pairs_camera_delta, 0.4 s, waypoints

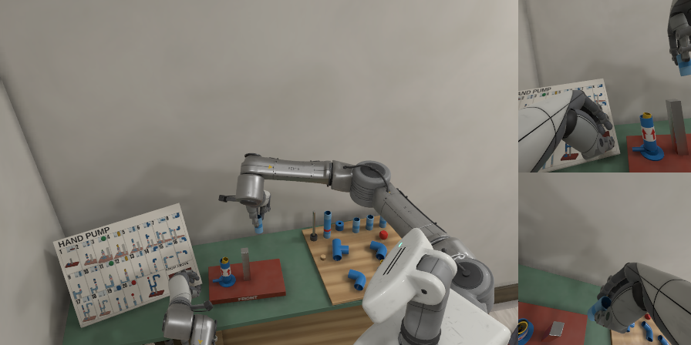R -5 154 1545, 6 82 58, 23 -57 79, 18, tips 16 34 134, 26 68 136, 7 69 135, -11 47 60. L -201 354 1514, 28 20 94, 48 82 -32, 12, tips 16 -37 134, 26 -64 135, 6 -65 135, -11 -44 71. Base. Camera 1300, -6 -81 -58

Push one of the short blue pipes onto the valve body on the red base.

R: position x=-92 y=+23 z=-16 rotation rx=+0.4 ry=-2.4 rz=-1.2 grip=-15 thumb thumb_x=+2 thumb_y=+23 thumb_z=-8 index index_x=-2 index_y=-13 index_z=-4 middle middle_x=+0 middle_y=-10 middle_z=-4 ring ring_x=+0 ring_y=+0 ring_z=+0 | L: position x=+0 y=+0 z=+0 grip=+1 thumb thumb_x=+0 thumb_y=+0 thumb_z=+0 index index_x=+0 index_y=+0 index_z=+0 middle middle_x=+0 middle_y=+0 middle_z=+0 ring ring_x=+0 ring_y=+0 ring_z=-1 | base forward=+0 left=+0 turn_left=+0.0
